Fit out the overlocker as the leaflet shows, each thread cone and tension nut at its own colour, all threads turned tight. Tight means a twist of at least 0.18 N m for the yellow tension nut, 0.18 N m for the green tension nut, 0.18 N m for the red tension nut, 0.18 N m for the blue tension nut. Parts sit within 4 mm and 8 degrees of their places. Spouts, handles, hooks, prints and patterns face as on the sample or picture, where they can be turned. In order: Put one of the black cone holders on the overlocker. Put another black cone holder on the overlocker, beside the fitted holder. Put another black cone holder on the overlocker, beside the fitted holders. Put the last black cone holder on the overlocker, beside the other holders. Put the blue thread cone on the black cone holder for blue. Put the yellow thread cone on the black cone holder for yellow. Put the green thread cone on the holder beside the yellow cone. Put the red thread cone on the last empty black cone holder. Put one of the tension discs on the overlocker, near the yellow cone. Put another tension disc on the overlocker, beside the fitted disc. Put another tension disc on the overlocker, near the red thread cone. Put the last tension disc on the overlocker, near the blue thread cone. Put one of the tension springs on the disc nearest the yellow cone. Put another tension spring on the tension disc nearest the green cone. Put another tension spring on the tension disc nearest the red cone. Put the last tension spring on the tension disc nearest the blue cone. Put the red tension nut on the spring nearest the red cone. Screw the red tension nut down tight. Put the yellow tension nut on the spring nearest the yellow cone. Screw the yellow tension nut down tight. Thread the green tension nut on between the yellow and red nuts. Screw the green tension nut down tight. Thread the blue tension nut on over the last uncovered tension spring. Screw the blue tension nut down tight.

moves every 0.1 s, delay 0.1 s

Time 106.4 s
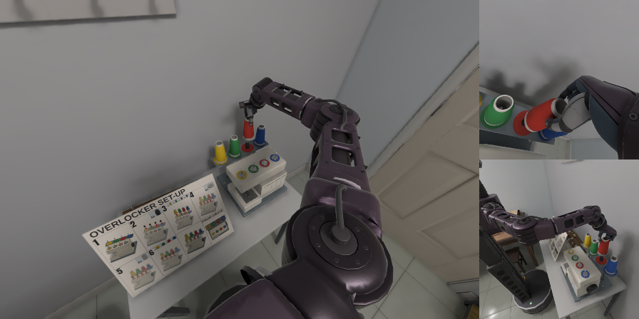C546 R510603408500600500469500595023t513513604i512560605m505538553r491535547l482535543e556558331 E455546

R500502499501500501500
R500506499502500502500t500512498r500501499
R501510499
R500512499
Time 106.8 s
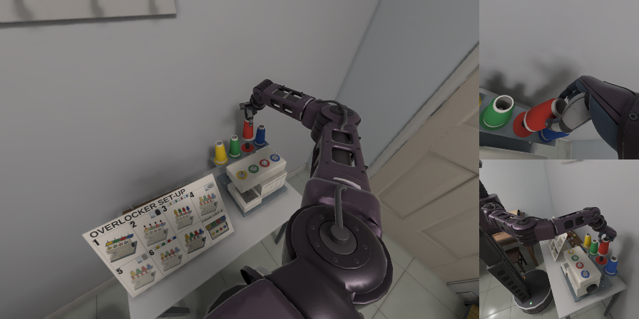C546 R510606409498600501469498595023t512513604i512560605m505538553r491536547l482535543e557559331 E455546

R500515499
R499519498
R499520498
R500521498
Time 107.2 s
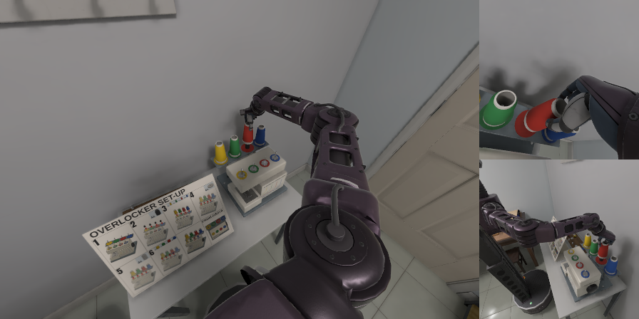C546 R510613408498600501469498595023t512513604i512560605m505538553r491536547l482535543e557561331 E455546

R500520499
R500520499
R499516498
R499511498
